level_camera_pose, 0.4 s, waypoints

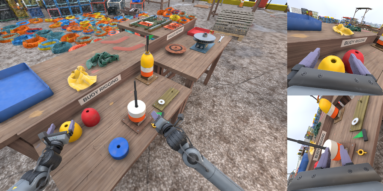R 70 585 411, -33 37 87, 71 70 -3, 32. L -460 628 376, -23 17 96, 97 0 24, 94. Base. Head -16 46. Camera 1446, 0 72 70, 100 0 0
R518646353467537587571570497032 L385657344477517596597500524094 B500500500 E500500

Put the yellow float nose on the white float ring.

L384668347
